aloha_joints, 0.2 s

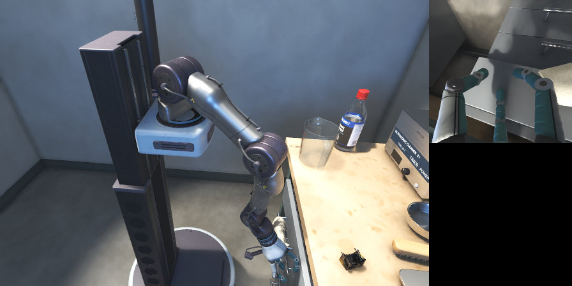R joints 28 111 79 -47 -88, 407 -181 30, 53 -28 -80, 48 88 2, 42, tips 0 -28 123, 25 15 123, -22 13 123. Torso joints 761. Camera 221 -619 822, -9 81 -58, 99 11 0
[0.480, 1.935, 1.384, -0.818, -1.540, 0.35, 0.000, -0.028, 0.123, 0.025, 0.015, 0.123, -0.022, 0.013, 0.123, 0.761]

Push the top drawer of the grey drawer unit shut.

[0.455, 1.949, 1.285, -0.755, -1.517, 0.40, 0.000, -0.029, 0.123, 0.025, 0.014, 0.123, -0.030, 0.017, 0.124, 0.761]
